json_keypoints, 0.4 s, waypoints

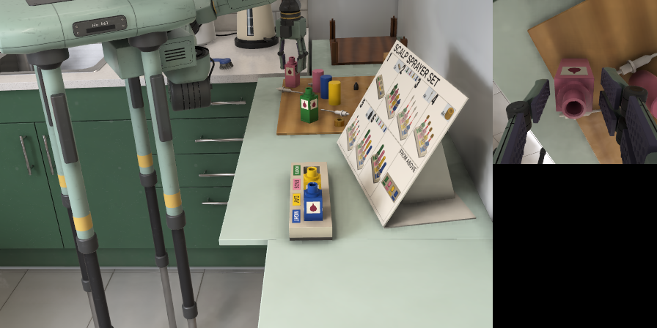R 627 155 981, 0 0 -100, 60 -80 0, 54. Base. Camera -245 -1577 1585, 33 83 -44, 91 -40 -7
{"arm": {"points": [627.3, 154.4, 1100.8, 605.1, 184.2, 980.9, 649.2, 125.3, 980.7]}, "base": [0.0, 0.0, 0.000]}

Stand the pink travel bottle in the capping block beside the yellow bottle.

{"arm": {"points": [627.0, 154.9, 1081.4, 604.2, 184.2, 961.5, 649.1, 125.9, 961.3]}, "base": [0.1, 0.2, 0.000]}
